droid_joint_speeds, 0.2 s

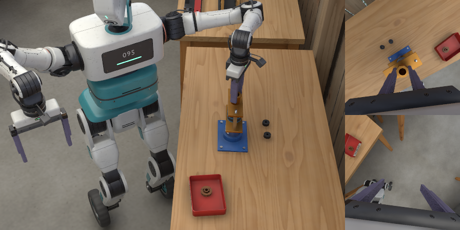R joints -31 138 40 66 127 -104 10, 472 -407 1193, 0 0 -100, 0 -100 0, 128. L joints 111 65 -90 109 -75 104 82, 408 318 1045, 1 0 -100, 59 -81 1, 39. Torso joints 346. Camera 1532 -492 2301, -64 31 -70, 45 89 -2

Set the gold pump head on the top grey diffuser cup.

[-0.01, 0.01, 0.00, -0.01, 0.00, 0.00, 0.00, 0.00, -0.02, -0.01, -0.01, 0.02, -0.03, -0.01, 0.01, 0.55, 0.000]
